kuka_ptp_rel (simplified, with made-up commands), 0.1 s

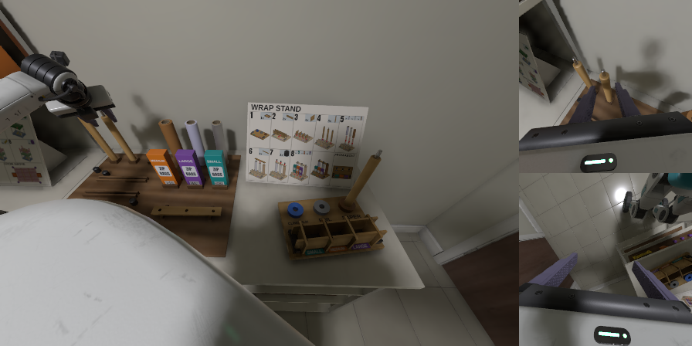R joints -1 116 21 111 -58 97 -152, 340 -390 311, 0 0 -100, 0 100 0, 128. L joints 107 113 -93 97 -130 74 53, 295 804 231, 27 66 -70, 93 -38 0, 45. Torso joints 355. Base. Head 34 45. Camera 137 45 526, 59 39 -71, 56 -83 0

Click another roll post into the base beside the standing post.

R: PTP_REL {A1 0.02, A2 0.10, A3 0.08, A4 -0.15, A5 0.12, A6 0.11, A7 -0.08}
L: PTP_REL {A1 0.19, A2 -0.67, A3 -1.04, A4 -1.68, A5 -0.03, A6 -1.31, A7 -0.22}
SET_torso({t1 -1.2})
